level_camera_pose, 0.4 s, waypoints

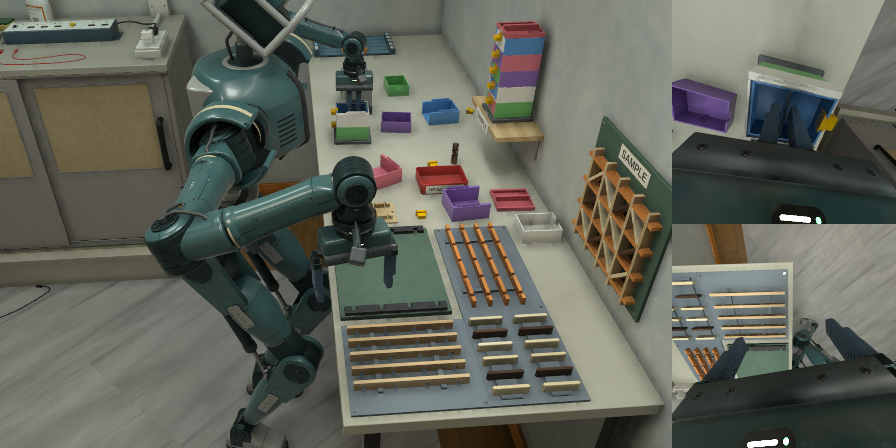R 23 714 804, 1 100 0, -96 1 -27, 110. L 45 866 1793, -1 100 0, -100 -1 -2, 14. Base. Camera 960, -1 59 81, 100 1 0
R506678451501600500404501473110 L511717698499600500400499498014 B500500500

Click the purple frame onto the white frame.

L512706697499600500400499500014
